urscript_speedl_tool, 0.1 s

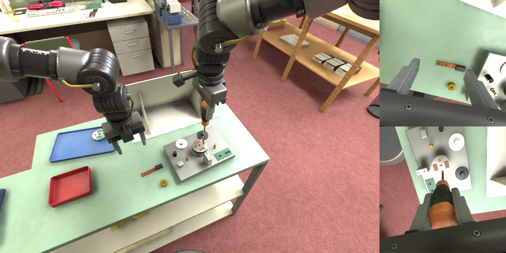R 52 409 415, 0 100 0, -43 0 90, 29. L -198 517 362, 0 100 0, 89 0 46, 72. Base. Camera 649, 0 76 66, 100 0 0

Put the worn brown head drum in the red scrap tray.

speedl(in_tool([-0.054, -0.023, -0.116, 0.00, 0.00, 0.00]), a=5) # right
rq_move(255) # right
speedl(in_tool([-0.035, 0.138, 0.012, 0.00, 0.00, 0.00]), a=5) # left
rq_move(88) # left
set_base([0.000, 0.000, 0.00])
